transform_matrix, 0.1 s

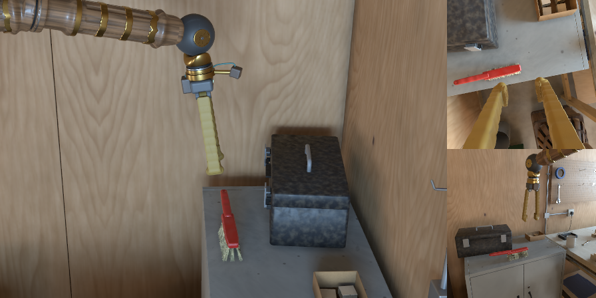R 792 264 298, 16 -3 -99, -6 -100 2, 59. Camera 703 -1391 1089, 6 91 -42, 100 -6 2
matrix: 0.986 -0.060 0.159 0.792 -0.056 -0.998 -0.028 0.264 0.160 0.018 -0.987 0.298; gripper: 0.059

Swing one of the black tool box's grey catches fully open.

matrix: 0.980 -0.069 0.184 0.809 -0.068 -0.998 -0.012 0.313 0.185 0.000 -0.983 0.281
